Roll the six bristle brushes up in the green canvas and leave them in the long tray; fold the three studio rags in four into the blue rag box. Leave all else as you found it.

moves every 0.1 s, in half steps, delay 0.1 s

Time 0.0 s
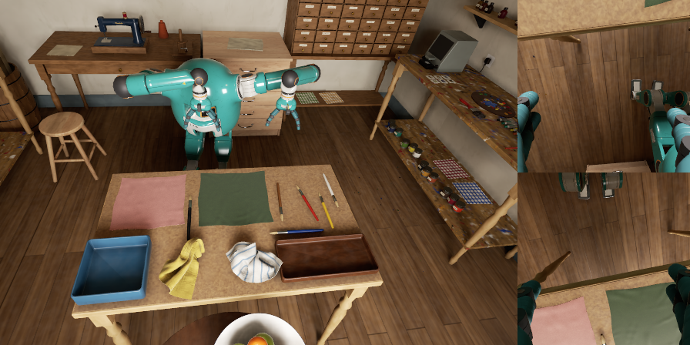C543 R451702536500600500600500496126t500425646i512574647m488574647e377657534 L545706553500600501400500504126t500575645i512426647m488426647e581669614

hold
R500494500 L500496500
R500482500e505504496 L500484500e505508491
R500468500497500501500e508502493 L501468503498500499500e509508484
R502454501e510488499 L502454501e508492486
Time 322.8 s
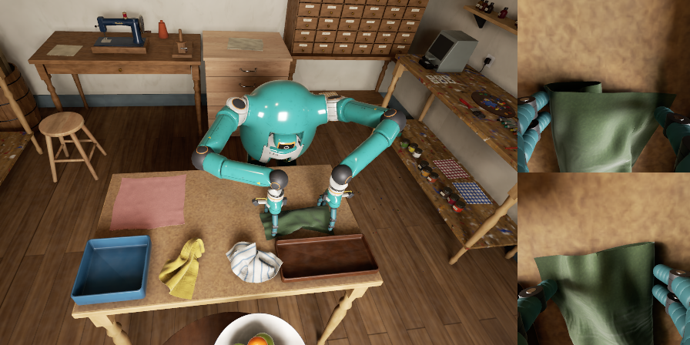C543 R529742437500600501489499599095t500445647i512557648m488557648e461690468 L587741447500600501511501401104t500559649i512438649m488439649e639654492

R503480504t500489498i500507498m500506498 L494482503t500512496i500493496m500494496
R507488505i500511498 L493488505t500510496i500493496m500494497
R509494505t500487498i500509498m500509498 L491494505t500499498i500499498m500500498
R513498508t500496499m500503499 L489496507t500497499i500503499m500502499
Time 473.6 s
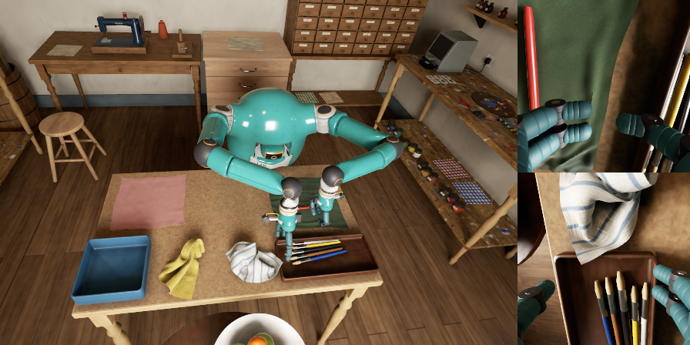C543 R537727399502597476489524596101t500441645i512558646m488558646e468665446 L574734434500600501521501402021t500520630i512482630m488482631e638674475

L512500441498496500500
L509502445498496500500t500499500
L509506447
L507510446500498500500
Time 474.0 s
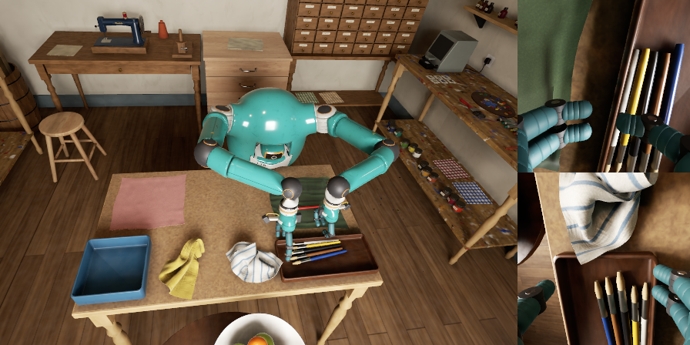C543 R537727399502597476489524596101t500441645i512558646m488558646e468665446 L577735420500600500524500403021t500519630i512482630m488482631e632676471

L507512446500496500500
L509512449
L508512451498498500500i500501500m500501500
L508512455498498500500
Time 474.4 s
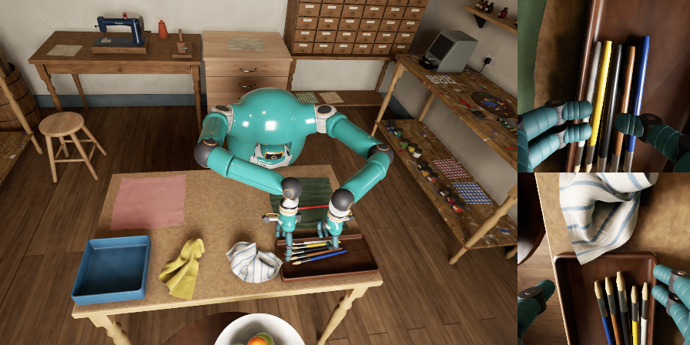C543 R537727399502597476489524596101t500441645i512558646m488558646e468665446 L578737410500600501526500403020t500519630i512482630m488482631e627678468

L505512458
L505512464500498500500
L504510470t500499500m500501500
L505506478500498500500
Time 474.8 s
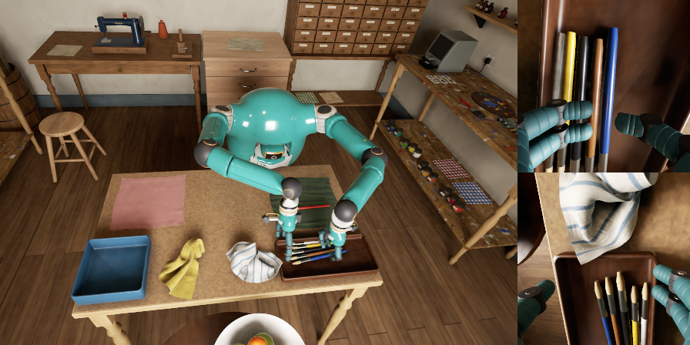C543 R537727399502597476489524596101t500441645i512558646m488558646e468665446 L579739402500600501527501404020t500519630i512482630m488482631e621680464

L502502488
L501500496
L500500500498500500500
hold
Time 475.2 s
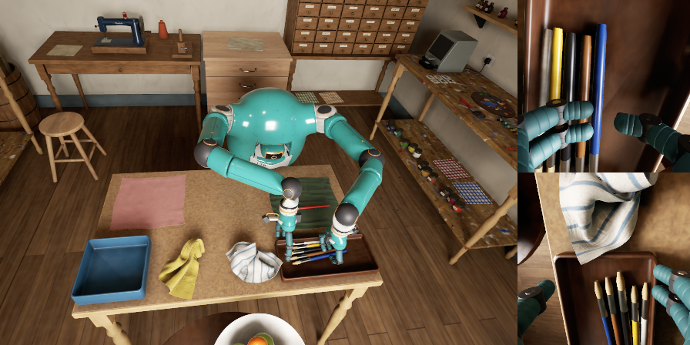C543 R537727399502597476489524596101t500441645i512558646m488558646e468665446 L579740399500600500528500404018t500518630i512482630m488483631e619681463

hold
L506504501
L512508502
L516512502500502500500
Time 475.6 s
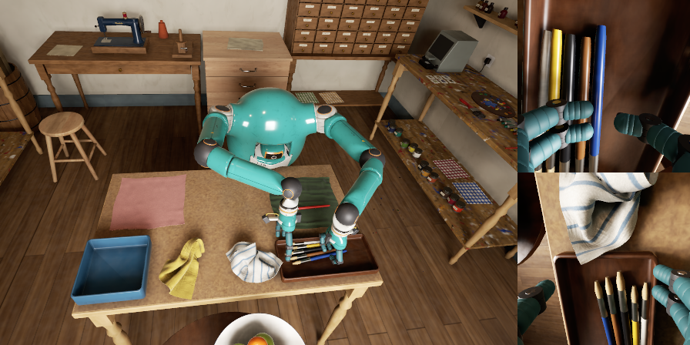C543 R537727399502597476489524596101t500441645i512558646m488558646e468665446 L580741400500600500528500404018t500518630i512482630m488483631e620681464

L516512502
L514512504
L514510504500502500500
L510510501
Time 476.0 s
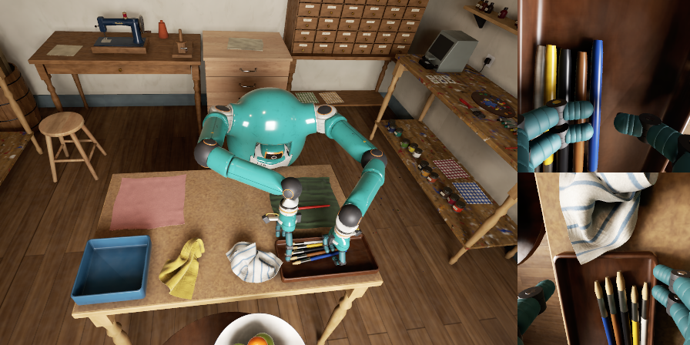C543 R537727399502597476489524596101t500441645i512558646m488558646e468665446 L584743400500600500527500404018t500518630i512482630m488483631e622682465

L502508498
L498508500
L500508500
L502510500i500500501
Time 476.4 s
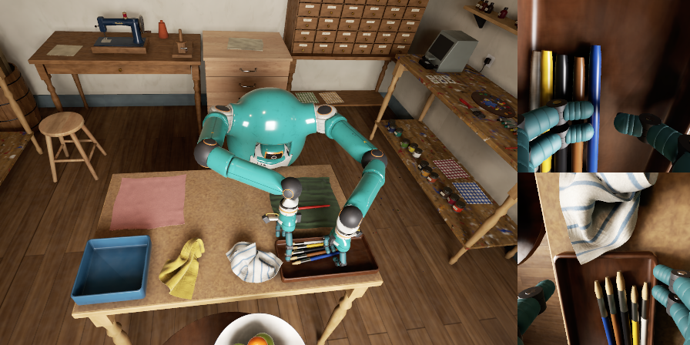C543 R537727399502597476489524596101t500441645i512558646m488558646e468665446 L584744400500600500526500404018t500518630i512483630m488484630e622683465

L502510498m500499501
L502512496
hold
R500502498 L502514496m500499502
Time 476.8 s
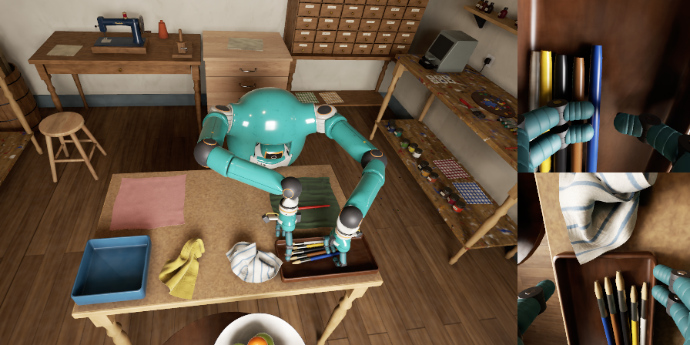C543 R537727399502597476489524596101t500441645i512558646m488558646e468665446 L584744400500600500526500404018t500518630i512483629m488484629e622683465

L502516496i500499502
L502518496i500499503m500498503
L505518495
L505520495
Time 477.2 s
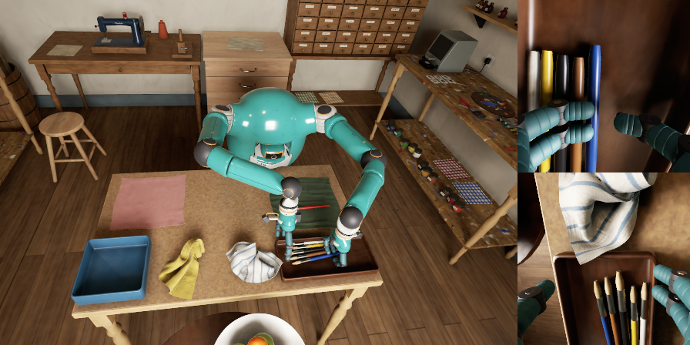C543 R537727399502597476489524596101t500441645i512558646m488558646e468665446 L584744399500600500526500403018t500518630i512483629m488483629e621683464

hold
L503522494i500499504m500499504
L503524494
L503526494
hold
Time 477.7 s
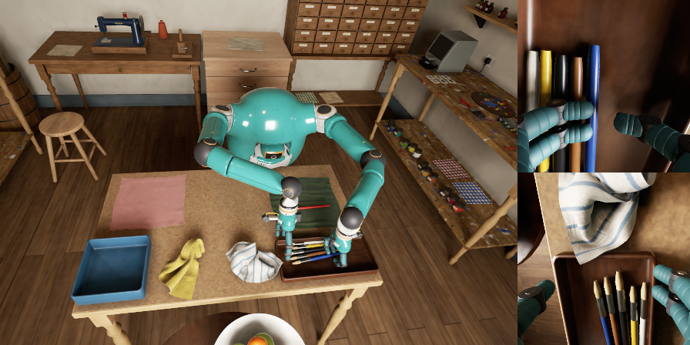C543 R537727399502597476489524596101t500441645i512558646m488558646e468665446 L584744399499600500526500403018t500518630i512483630m488482630e621683464

R501502496
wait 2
L503520494i500499504m500499504
L502512496
L502504496i500500504m500500504
L501500496
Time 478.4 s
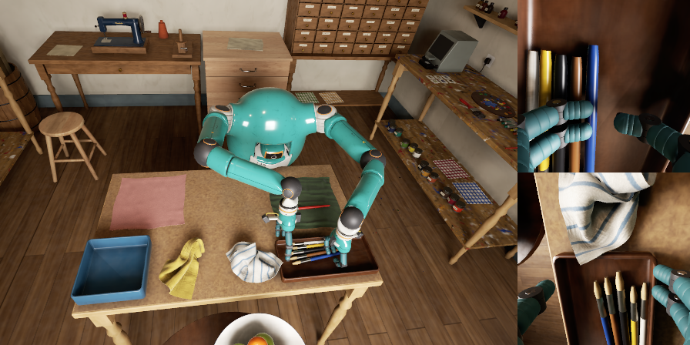C543 R537727399502597476489524596101t500441645i512558646m488558646e468665446 L584744399500600500526500403019t500518630i512482631m488482631e621683464

L501500494
L501502492
L501504494
Li500499501
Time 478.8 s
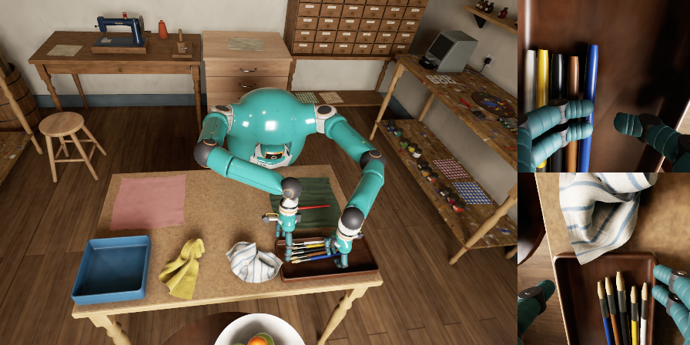C543 R537727399502597476489524596101t500441645i512558646m488558646e468665446 L584743398500600500526500404019t500518630i512482634m488482634e620683464

L500506498i500499500m500499500
hold
L500508500
Li500499499m500500499
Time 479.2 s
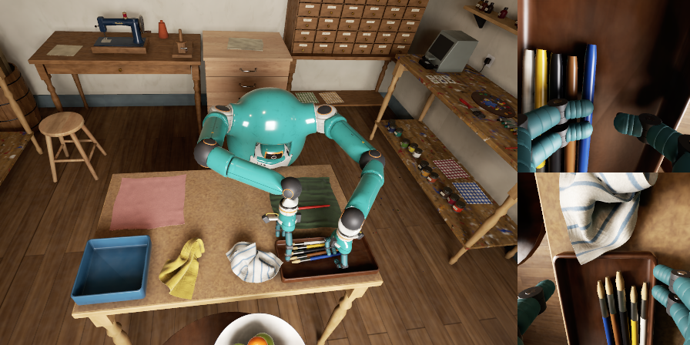C543 R537727399502597476489524596101t500441645i512558646m488558646e468665446 L584743398500600500526500404019t500518630i512482633m488482633e620683464

L500506500i500500499m500500499
Li500500498m500500498
hold
hold
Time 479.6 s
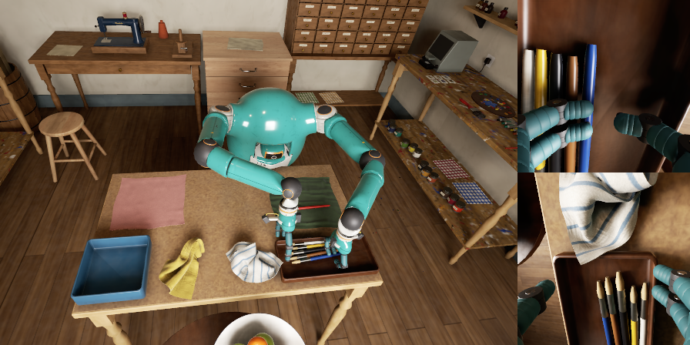C543 R537727399502597476489524596101t500441645i512558646m488558646e468665446 L584744398500600500526500404019t500518630i512483631m488482631e620683464

L500500498m500501499
L500498498498500500500
L502498498
L506498499496500499500
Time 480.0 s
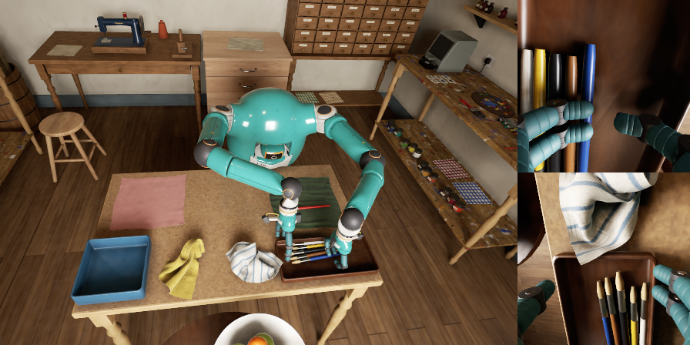C543 R537727398502597476489524596101t500441645i512558646m488558646e468665446 L585744397500600499526499404018t500518630i512483631m488483630e620683464

L508500499496502499500
L510500499m500500501
L510500499498502500500
L510500499
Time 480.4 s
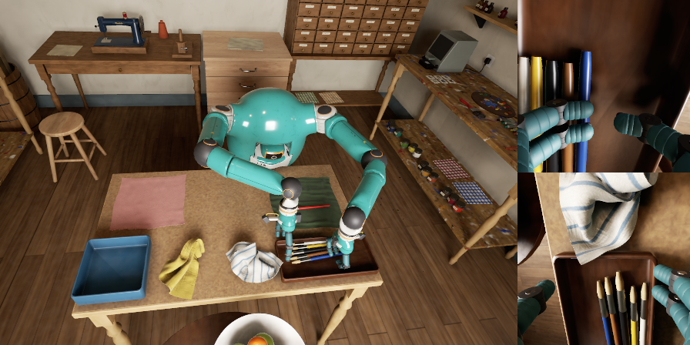C543 R537727399502597476489524596101t500441645i512558646m488558646e468665446 L587744397500600497525497403018t500518630i512483631m488483631e622683465

hold
hold
hold
L498500504
L495500505500502500500
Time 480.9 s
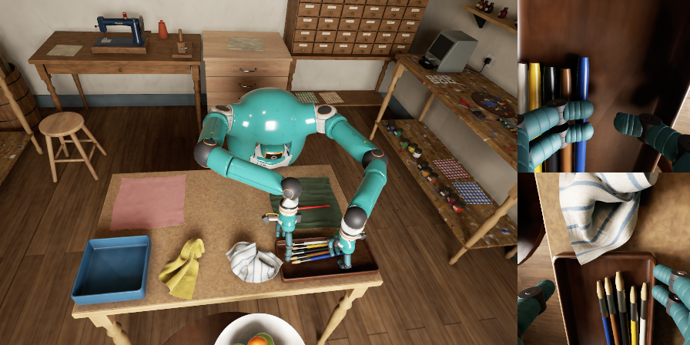C543 R537727398502597476489524596101t500441645i512558646m488558646e468665446 L587744397500600497525497403018t500518630i512483631m488483631e623683465

L498502504
hold
L500504500
hold
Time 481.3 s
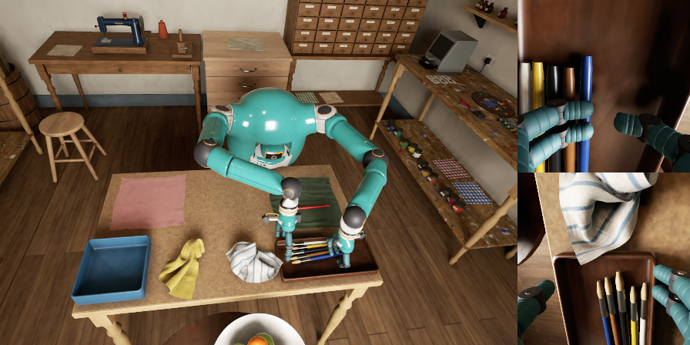C543 R537727399502597476489524596101t500441645i512558646m488558646e468665446 L587744398500600497524497403018t500518630i512483631m488483631e623683465

L504502501
L506502501
L508502501
L510502499m500499500
